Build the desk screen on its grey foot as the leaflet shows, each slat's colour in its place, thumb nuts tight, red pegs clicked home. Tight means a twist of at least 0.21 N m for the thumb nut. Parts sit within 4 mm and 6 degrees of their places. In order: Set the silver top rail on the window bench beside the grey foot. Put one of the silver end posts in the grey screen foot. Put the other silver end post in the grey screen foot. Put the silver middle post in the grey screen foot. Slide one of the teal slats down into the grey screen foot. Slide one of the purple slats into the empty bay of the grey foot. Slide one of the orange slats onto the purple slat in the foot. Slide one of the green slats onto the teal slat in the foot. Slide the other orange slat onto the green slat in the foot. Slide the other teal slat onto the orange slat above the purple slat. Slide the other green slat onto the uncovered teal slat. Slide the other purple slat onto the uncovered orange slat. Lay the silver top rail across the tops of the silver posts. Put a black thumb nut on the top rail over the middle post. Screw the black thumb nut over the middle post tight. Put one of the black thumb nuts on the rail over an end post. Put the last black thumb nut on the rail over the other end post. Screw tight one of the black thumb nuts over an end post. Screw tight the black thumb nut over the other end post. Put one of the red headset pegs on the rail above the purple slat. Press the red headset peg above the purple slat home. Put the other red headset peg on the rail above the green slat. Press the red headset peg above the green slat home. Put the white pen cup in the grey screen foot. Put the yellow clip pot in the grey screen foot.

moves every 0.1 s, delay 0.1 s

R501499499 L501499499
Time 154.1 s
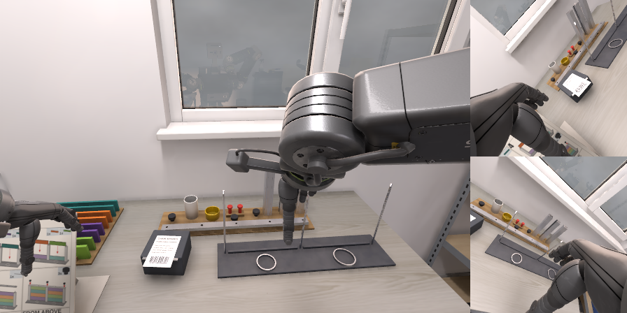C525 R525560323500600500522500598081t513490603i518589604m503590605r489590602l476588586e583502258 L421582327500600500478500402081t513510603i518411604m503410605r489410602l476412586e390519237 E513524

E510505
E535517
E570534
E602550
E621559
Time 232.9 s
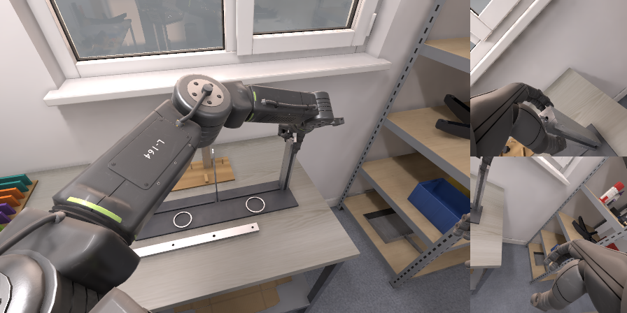C542 R601593295499600502546499589046t512510605i520569606m505569606r492534556l482533550e623532206 L549613390500600500522500402043t512489605i520433606m506434605r492466555l482467550e488550332 E532541

Lt500496500i500506500m500505500
Lt500496500i500506500m500505500
Lt500496500i500507500m500505500
Lt500496500i500507500m500505500
Lt500495500i500507500m500505500
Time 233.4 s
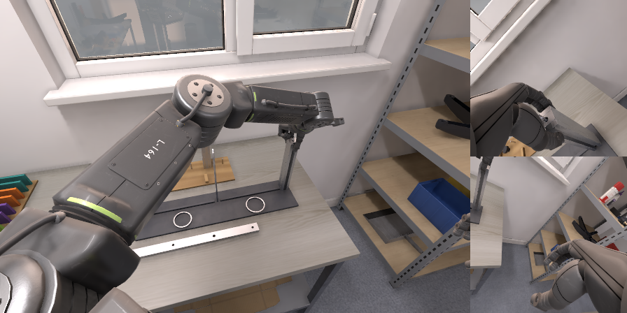C542 R601593295499600502546499589046t512510605i520569606m505569606r492534556l482533550e623532206 L549613390500600500522500402029t512483605i520441606m505441605r492466555l482467550e488550331 E532541

Lt500495500i500501499m499500500
Lt501495499i499505498m500502499
Lt501488497i499509497m500506498r500500498l500500498
Lt502481494i498513497m500510497
Lt502481494m499510497r500500497
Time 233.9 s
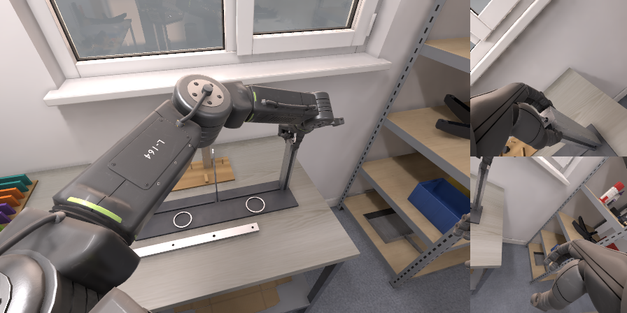C542 R601593295499600502546499589046t512510605i520569606m505569606r492534556l482533550e623532206 L549613390500600500522500402021t513477604i520444605m506443605r492466554l482467549e488550331 E532541

L499499498t502482494i498513496m499510496l501500498
Li498514496r500500498
L499499498500502500500t502483495r500500498l501500498
L498498499500507500500r500500498l500500498
L498498499500511500500
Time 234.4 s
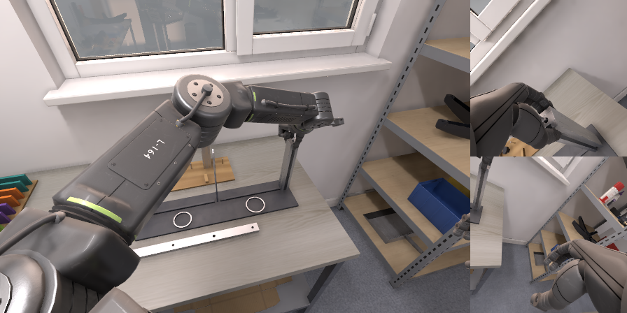C542 R601593295499600502546499589046t512510605i520569606m505569606r492534556l482533550e623532206 L549613390500600500521500402019t513476604i520444606m505444605r492466551l483467546e488550331 E532541

L498498500499513499500r500500498l500500498
L499498500499513499500
L499498499500513500500
L499498499500516500500m500509497r500499498l500499499
L499499499500521500500
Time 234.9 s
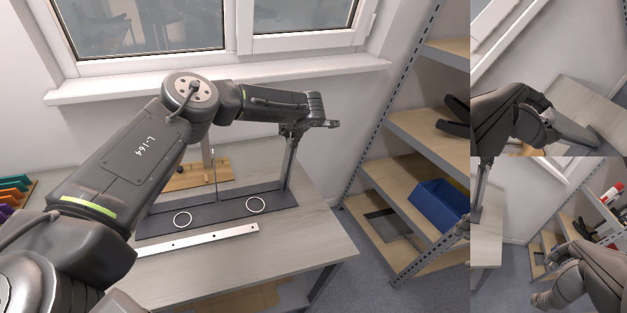C542 R601593295499600502546499589046t512510605i520569606m505569606r492534556l482533550e623532206 L549613390500600500502500400019t513477604i520445606m505444605r492466549l483467544e483549333 E532541

L499499499500527500500e480499504
L499499499500531500500
L499498499500531499500t501482494i499512496r499499499l500499499
L499498499499528499500
L499498499499522499500
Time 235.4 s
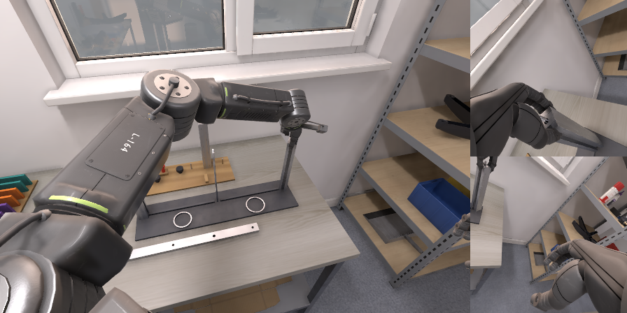C542 R601593295499600502546499589046t512510605i520569606m505569606r492534556l482533550e623532206 L549613390500600500463500407019t512477604i520445606m505445605r492465547l482466543e475549335 E532541

L499499499500516500500
L499499498500514500500
L499499498500516500500
L499499498500521500500
L498499498500527500500
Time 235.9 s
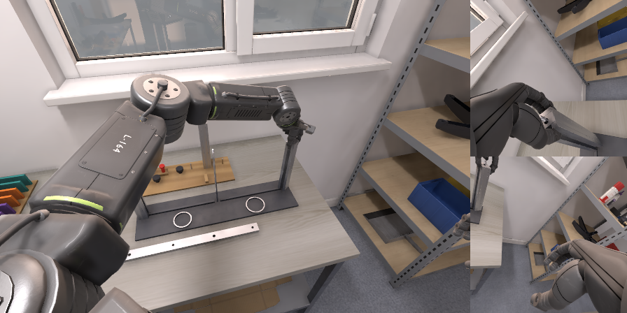C542 R601593295499600502546499589046t512510605i520569606m505569606r492534556l482533550e623532206 L550613390500600500441500420019t512477604i521445606m505444605r491465547l482465543e471551336 E532541

L498499498500532500500
L499499498499535500500
L499499498499535500500
L499499498500531500500
L498499498500525499500
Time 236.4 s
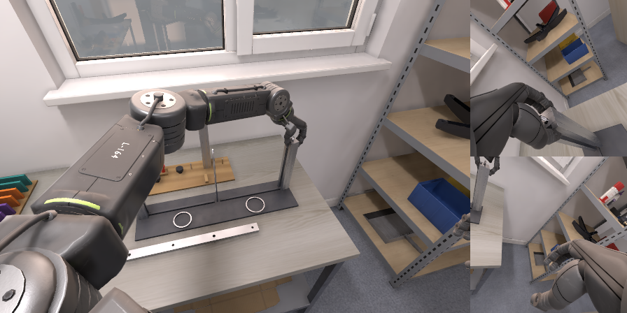C542 R601593295499600502546499589046t512510605i520569606m505569606r492534556l482533550e623532206 L550613390499600499411499454019t512476604i521445606m506444605r491465547l482465543e469557336 E532541

L498500498500518500500
L498503498500511500500
L498506498e509503499
L498507499
hold
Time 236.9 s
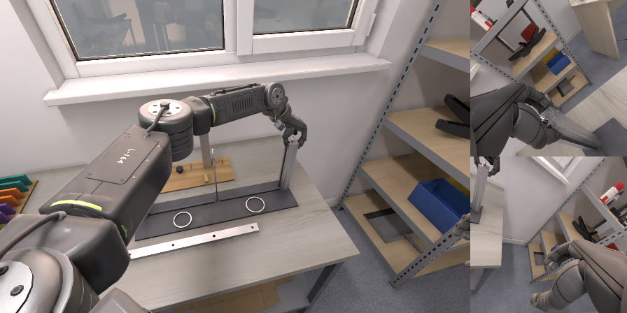C542 R601593295499600502546499589046t512510605i520569606m505569606r492534556l482533550e623532206 L550615390500600500403500474019t512476604i521445606m506444605r491465547l482465543e472562336 E532541

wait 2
L498501499t502487496i498510497m500507497r500499500
Lt501495499i499503499m500502499
Lt500501500i500499500m500499500r500501500
L498501498i500499500m500499500r500501500
Lt500502500i500498500m500498500
L498499498t500503500i500498500m500498500
L498491499t500508501i500493500m500495500r500500501l500500501
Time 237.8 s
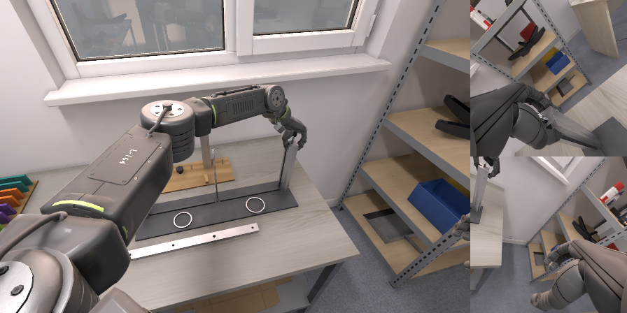C542 R601594295499600502546499589046t512510605i520569606m505569606r492534556l482533550e623532206 L550616390500600500403500474022t513477604i521442606m506442605r492465547l482465543e473562336 E532541

L498481499t500516501i500489500m500490500r500500503l501502502
L496465500500498500500t500518500i499490499r500499504l500501504
L490455502500495500500r500501505l500501503
L473462509500485500500t500502500i499498500m499498500r500501503
L454476517500475500500t500497500r500500502l500500503e459479501
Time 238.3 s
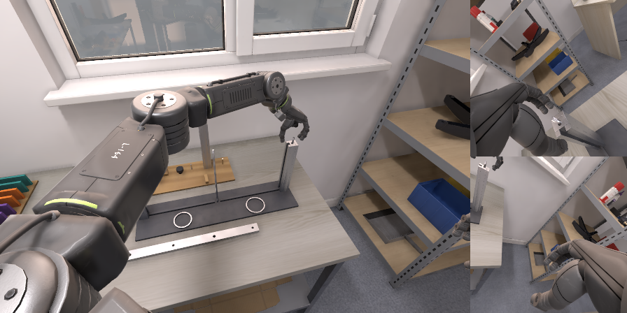C542 R601593295499600502546499589046t512510605i520569606m505569606r492534556l482533550e623532206 L548605390500600499404500471050t513494604i520431605m506432605r492466552l482467546e471558336 E532541

L439490523500467500500r500500502e453482501
L434496525500464500500i500501500e453485497
L433498525500463500500r500500502e458488495
L434498525500463500500l501500501e464490494
L434498525500463500500r500500501e470491494
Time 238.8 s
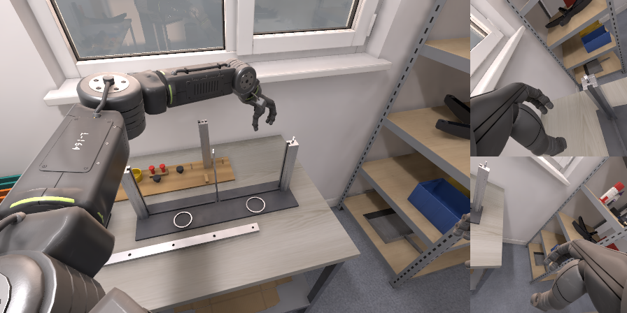C542 R601593295499600502546499589046t512510605i520569606m505569606r492534556l482533550e624532206 L524601400500600500428500430047t513491604i520431606m505432605r492466554l482467549e452550336 E532541

L434498525500463500500e475492494
L433498525500463500500
L433498526500463500500
L433497526501463501500
L435500525500463501500
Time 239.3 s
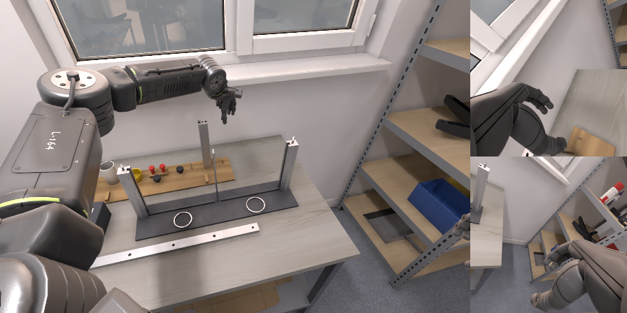C542 R601593295499600502546499589046t512510605i520569606m505569606r492534556l482533550e624532206 L496600412501600499474499403046t513490604i520432606m505432605r492466555l482467550e440547333 E532541

L443506522500467501500
L454513517500474501500
L471518510501484501500e506505503
L486519504501492501500e507506504
L496514500
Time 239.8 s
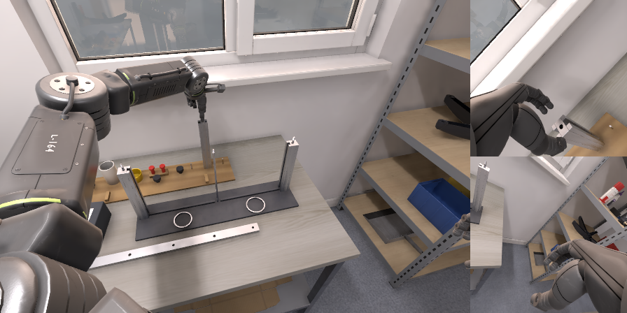C542 R601593295499600502546499589046t512510605i520569606m505569606r492534556l482533550e624532206 L476605420500600500513500401046t513490604i520432606m505432605r492466555l482467550e438549333 E532541

hold
L501502499500500500500
hold
hold
hold
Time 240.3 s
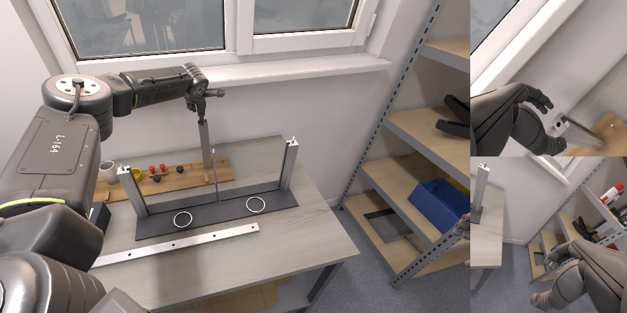C542 R601593295499600502546499589046t512510605i520569606m505569606r492534556l482533550e624532206 L476608420500600500514500401046t513490604i520432606m505432605r492466555l482467550e439550333 E532541

L500498498
L500500498
L500506498500499500500
L500514498500498500500
L500519498501497500500
L500520498501497500500
L500514498
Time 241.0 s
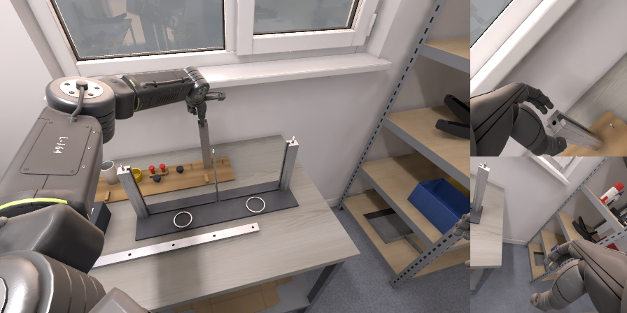C542 R601593295499600502546499589046t512510605i520569606m505569606r492534556l482533550e624532206 L476611420500600500516500401046t513490604i520432606m505432605r492466555l482467550e440551333 E532541

hold
hold
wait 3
L501499498
hold
L501498498
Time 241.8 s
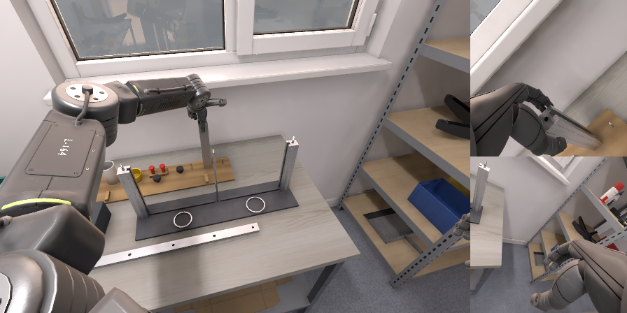C542 R601593295499600502546499589046t512510605i520569606m505569606r492534556l482533550e624532206 L476615420500600500517500402046t513490604i520432606m505432605r492466555l482467550e440553334 E532541

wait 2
L500499499
hold
Lt500497501i500503500m500503500
Lt500495501i500505500m500505500
L500500498t500495500m500505500
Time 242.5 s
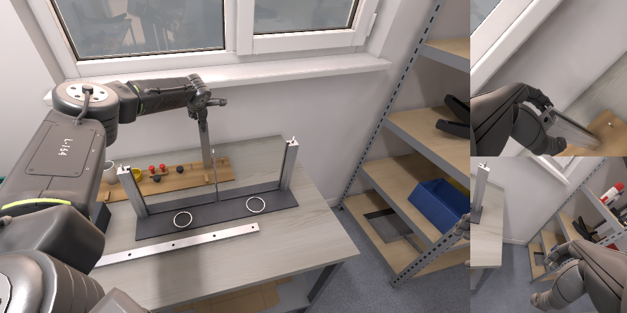C542 R601593295499600502546499589046t512510605i520569606m505569606r492534556l482533550e624532206 L476615420500600500517500402046t513490604i520432606m505432605r492466555l482467550e441553334 E532541

Lt500495500i500505500m500505500
Lt500496500i500506500m500505500
Lt500496500i500506500m500505500
L500499499t500495500i500506500m500505500
Lt500495500i500506500m500505500
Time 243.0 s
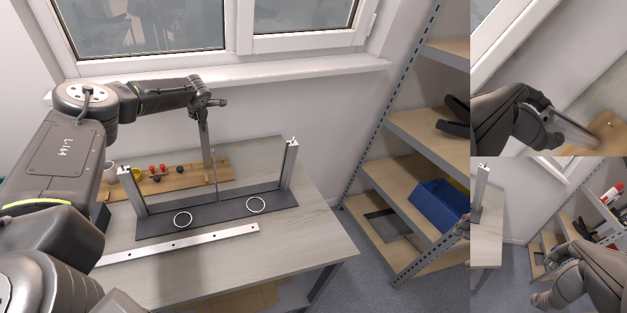C542 R601593295499600502546499589046t512510605i520569606m505569606r492534556l482533550e624532206 L476615420500600500517500402030t513483605i520440606m505440605r492466555l482467550e441553334 E532541

Lt500495500i500506500m500505500
Lt500500499i500501500m500505500
Lt501491498i499505499m500503499
Lt502482495i499508497m500506497r500500498l500500498
Lt502475493i499511496m500508496
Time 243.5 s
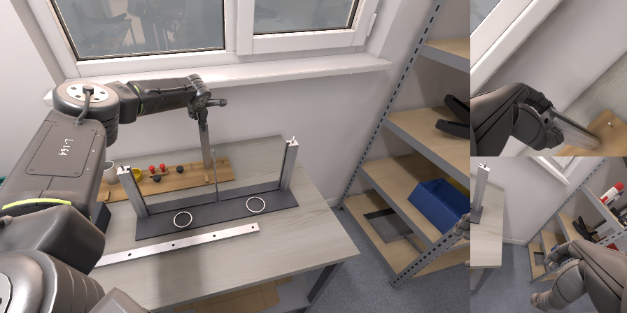C542 R601593295499600502546499589046t512510605i520569606m505569606r492534556l482533550e624532206 L476615420500600500517500402025t512482605i520444606m505445606r492466555l482467550e441553334 E532541

Lt502477493i499511496m500509496r500500498
Li498512496m500510496r500500498l501500498
Lr500500498
Lr500500498l500500498
L500494498
L500487498t503478493r500500498l500500498
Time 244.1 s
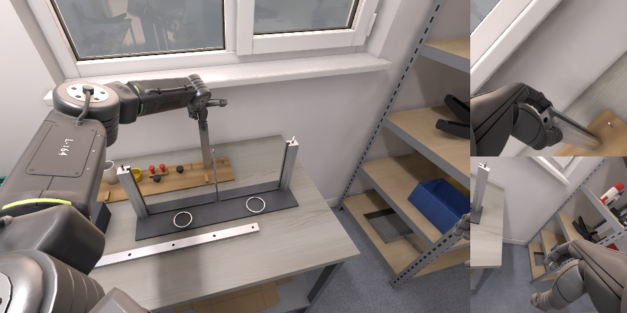C542 R601593295499600502546499589046t512510605i520569606m505569606r492534556l482533550e624532206 L476615420500600500517500402023t512480604i520444605m506444605r492466552l483467546e441553334 E532541

L500474498
L500461498
L501450493500502500500m499510496r500499498l500499498e493479496
L504444484500506500500e485476492
L507442474500511500500e478476489
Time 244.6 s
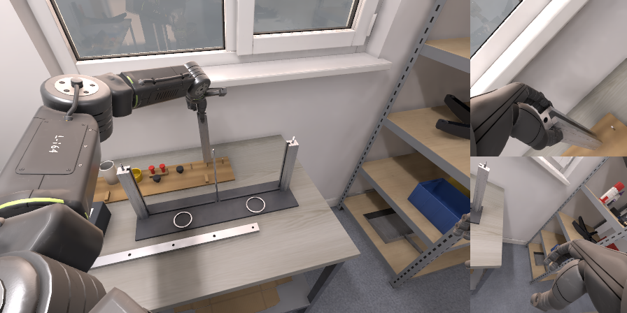C542 R601593295499600502546499589046t512510605i520569606m505569606r492534556l482533550e624532206 L476605420500600500517500401023t513480604i520444605m506444605r492466549l482466544e439549333 E532541

L509443467500514500500
L510444463500516500500r499499499l500499500
L510444462499517500500
L511445461499518501500
L511446460499518501500
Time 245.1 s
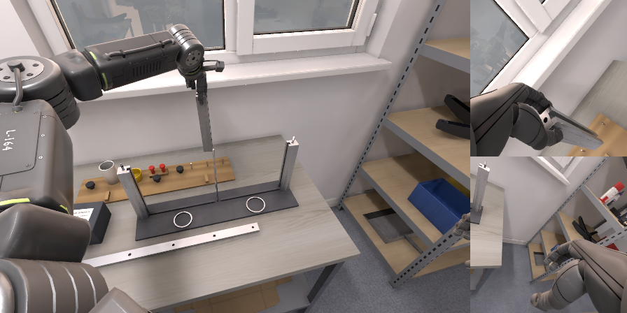C542 R601593295499600502546499589046t512510605i520569606m505569606r492534556l482533550e624532206 L480581408500600501498501400023t513480604i520444605m505444605r491465548l482465543e428541327 E532541

L512448458500519500500
L513450455500520500500e486488488
L513452453500521500500e487483486
L514455451499522500500e488480485
L513460453499521500500e491482487
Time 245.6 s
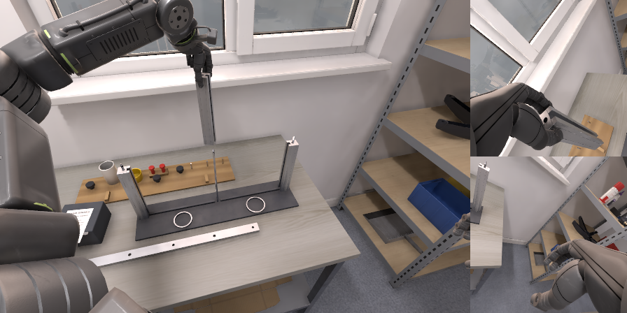C542 R601593295499600502546499589046t512510605i520569606m505569606r492534556l482533550e624532206 L485560391500600501471501404023t513480604i519444605m505444605r491464547l482465543e420536321 E532541

L513468456499520500500e492485488
L510481467500515500500e494490491
L506497479499509500500e495497495
L502506491499504500500e497501498
L500507497
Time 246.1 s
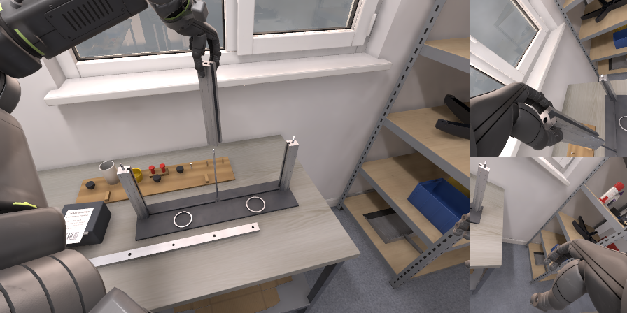C542 R602593295499600502546499589046t512510605i520569606m505569606r492534556l482533550e624532206 L489549375500600502449501414023t513480604i519444605m505444605r491464547l482465543e416531317 E532541

hold
hold
hold
L500502498
L500506499
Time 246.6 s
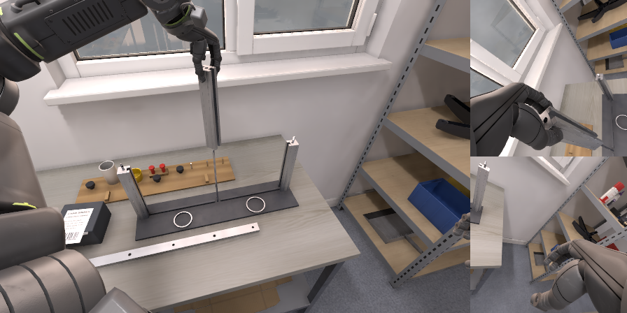C542 R601593295499600502546499589046t512510605i520569606m505569606r492534556l482533550e624532206 L489551374500600501448500415023t513480604i519444605m505444605r491464547l482465543e416531317 E532541

L500509499
L499509499
L499508499
L499508499
L500508498
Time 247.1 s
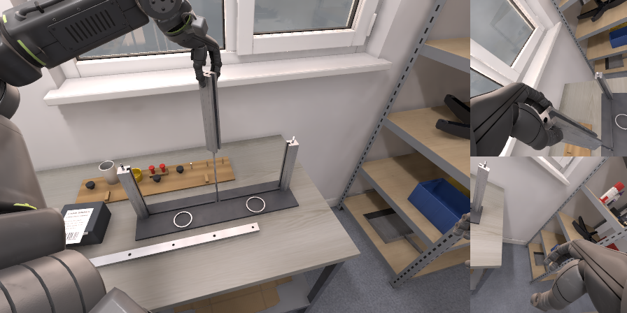C542 R602593295499600502546499589046t512510605i520569606m505569606r492534556l482533550e624532206 L489554375500600500448500415023t513480604i519444605m505444605r491464547l482465543e415533317 E532541

L500509498
L500509498
L500508499
L500506499
hold
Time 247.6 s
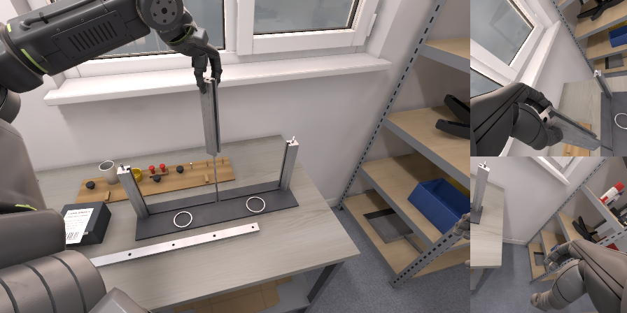C542 R602593295499600502546499589046t512510605i520569606m505569606r492534556l482533550e624532206 L489558375500600501448501415023t513480604i519444605m505445605r491464547l482465543e414535317 E532541

hold
Lt502478493i499511497r500499499
hold
hold
L499501499
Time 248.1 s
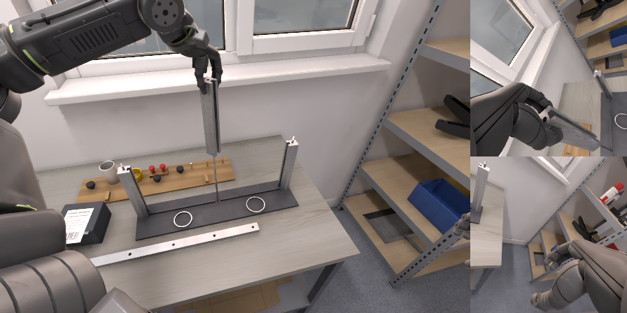C542 R602593295499600502546499589046t512510605i520569606m505569606r492534556l482533550e624532207 L489558375500600501448501415023t513480604i520445605m505445605r491464547l482465543e414535317 E532541

L499498498500500500500
L500495498
L500493498
hold
hold
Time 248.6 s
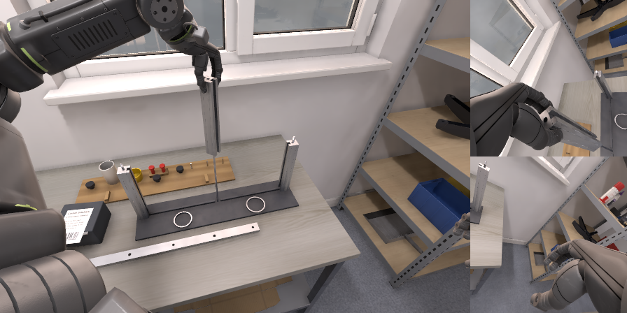C542 R602593295499600502546499589046t512510605i520569606m505569606r492534556l482533550e624532206 L490557374500600501448501415023t513480604i520444605m505445605r491464547l482465543e415534317 E532541

hold
hold
hold
L500500499
L500502499
L500504499
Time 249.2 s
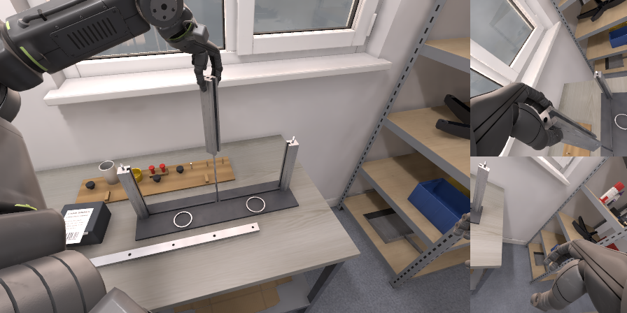C542 R602593295499600502546499589046t512510605i520569606m505569606r492534556l482533550e624532206 L490556374500600501448501415023t513480604i520444605m505445605r491464547l482465543e415534317 E532541

L500505499
L499506499
L499506499
L499506499
hold
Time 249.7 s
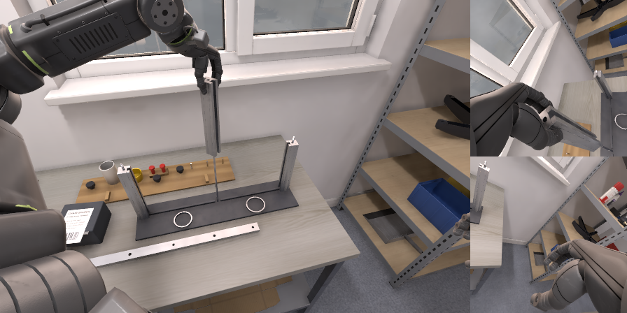C542 R602593295499600502546499589046t512510605i520569606m505569606r492534556l482533550e624532207 L489558375500600501448501415023t513480604i520444605m505445605r491464547l482465543e414535317 E532541

hold
hold
L500502500
L500498499500500500500
L500495498
L499494498
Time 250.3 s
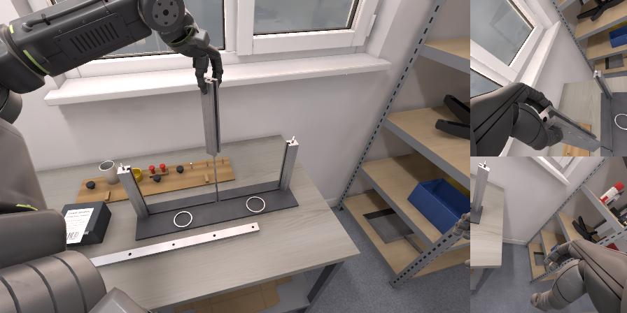C542 R602593295499600502546499589046t512510605i520569606m505569606r492534556l482533550e624532207 L490558375500600501448501415023t513480604i520444605m505445605r491464547l482465543e415535317 E532541

L499494498
hold
hold
hold
hold
L500500499
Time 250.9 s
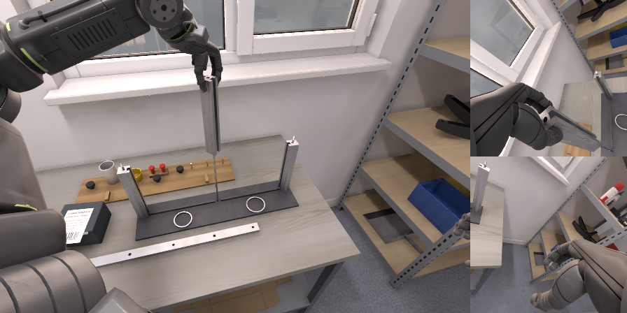C542 R601593295499600502546499589046t512510605i520569606m505569606r492534556l482533550e624532206 L490556374500600501448501415023t513480604i520444605m505445605r491464547l482465543e415535317 E532541

L500502499
L500504499
L500505499
L500506499
L500506499
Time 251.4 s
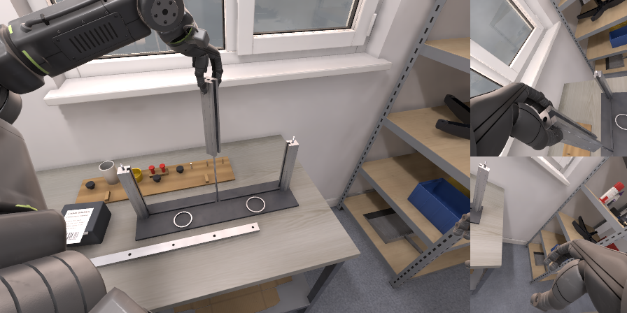C542 R601593295499600502546499589046t512510605i520569606m505569606r492534556l482533550e624532206 L490558375500600501448501415023t513480604i520444605m505445605r491464547l482465543e414535317 E532541

L499506499
hold
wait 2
L500502500500500500500
L500499499e500496499
L500496498
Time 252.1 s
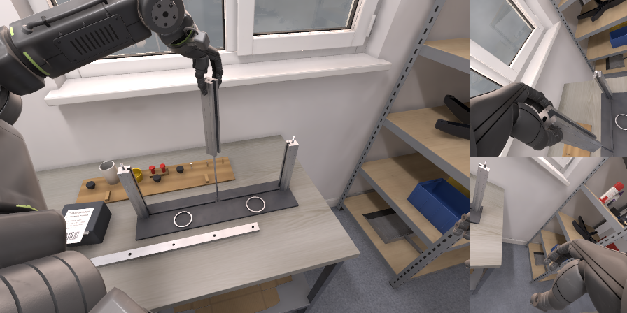C542 R602593295499600502546499589046t512510605i520569606m505569606r492534556l482533550e624532207 L490558375501600502448502415023t513480604i520444605m505445605r491464547l482465543e414535317 E532541

L500494498
L500494498
hold
hold
hold
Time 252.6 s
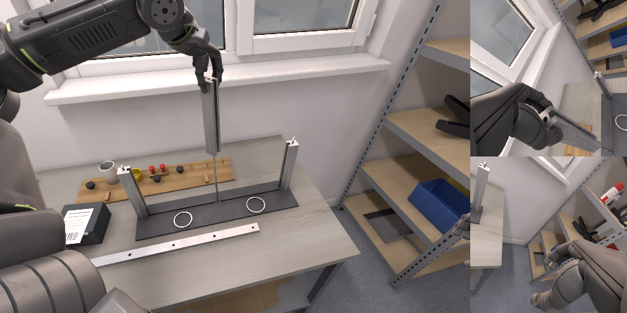C542 R601593295499600502546499589046t512510605i520569606m505569606r492534556l482533550e624532206 L490557374501600502448502415023t513480604i520444606m505445605r491464547l482465543e414534316 E532541

hold
L500500499
L499502499
L499503499
L499505499
L500505499
